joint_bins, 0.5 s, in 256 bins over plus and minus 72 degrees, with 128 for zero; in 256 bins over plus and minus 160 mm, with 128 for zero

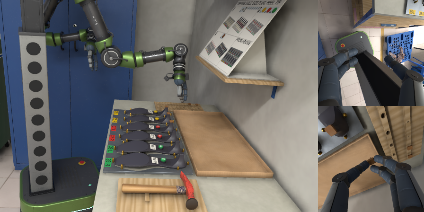R joints 16 17 86 -35 -105 -68, 561 -424 894, 25 -5 -97, 66 74 13, 4, tips 0 -12 145, 12 14 147, -12 5 145. L joints -15 -35 138 65 -99 90, 197 27 962, -3 -42 -91, -43 -81 39, 58, tips 0 39 146, 12 -37 147, -12 -37 147. Torso joints 684. Base. Camera -158 -1576 1321, 43 84 -33, 90 -42 9

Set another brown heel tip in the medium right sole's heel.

152 123 135 130 141 106 4 128 128 128 128 128 128 128 128 128 128 128 128 128 128 128 118 128 128 128 128 128 128 128 128 128 128 128 128 128
